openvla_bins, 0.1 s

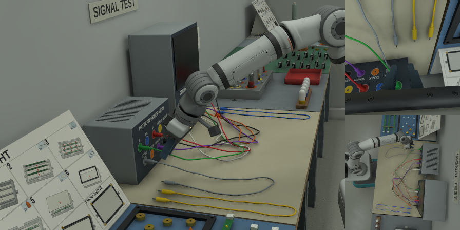R -16 104 1292, -41 77 48, -39 33 -86, 23. Camera 631, -7 -94 -33

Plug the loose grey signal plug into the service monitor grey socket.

130 139 134 129 130 129 53
